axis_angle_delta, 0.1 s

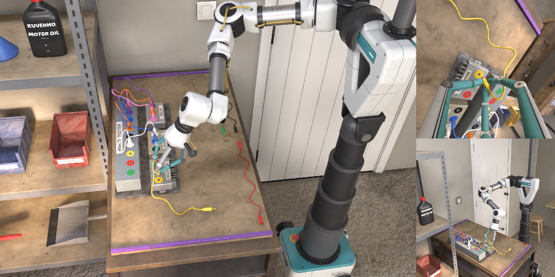R 675 -10 103, 44 -1 -90, 90 -1 44, 8, tips 0 -12 198, 10 5 199, -8 3 198. Base. Camera 682 1005 1229, -12 -71 -70, -99 15 2

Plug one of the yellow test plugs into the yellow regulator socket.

position: 0.0 -0.1 -1.4; rotation: -0.76 0.64 0.02 2.7; gripper: 0.0; thumb: 0.0 1.2 -0.4; index: -1.8 -1.0 -0.7; middle: 1.7 -0.9 -0.7
base: 0.0 0.0 0.0
